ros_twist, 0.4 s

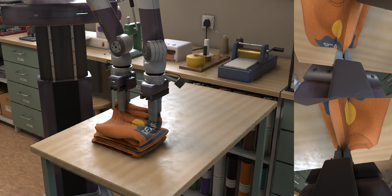R 370 173 104, 0 1 -100, 60 -80 -1, 9. L 487 250 103, 0 0 -100, -59 81 0, 8. Base. Camera 1530 -81 578, -90 26 -35, 28 96 -1

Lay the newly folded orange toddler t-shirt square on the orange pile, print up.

right_twist: {linear: {x: -0.006, y: 0.009, z: -0.037}, angular: {x: 0.00, y: -0.01, z: 0.05}}
right_gripper: {position: 0.005}
left_twist: {linear: {x: -0.011, y: 0.016, z: -0.034}, angular: {x: 0.02, y: 0.00, z: 0.05}}
left_gripper: {position: 0.005}
cmd_vel: {linear: {x: 0.000, y: 0.000}, angular: {z: 0.000}}
